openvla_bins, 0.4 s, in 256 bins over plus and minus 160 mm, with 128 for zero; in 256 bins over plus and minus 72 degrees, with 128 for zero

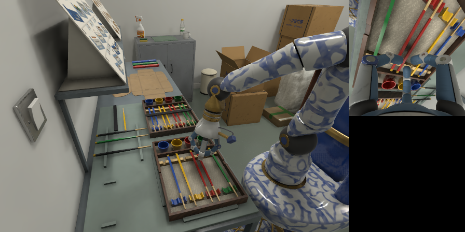R 96 144 692, -17 91 38, -95 -6 -30, 19, tips 0 -17 133, 15 9 132, -15 9 133. Base. Camera 569, 0 -84 -54

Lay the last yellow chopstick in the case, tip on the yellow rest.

128 128 128 128 128 128 33 128 128 128 128 128 128 128 128 128 128 126 128
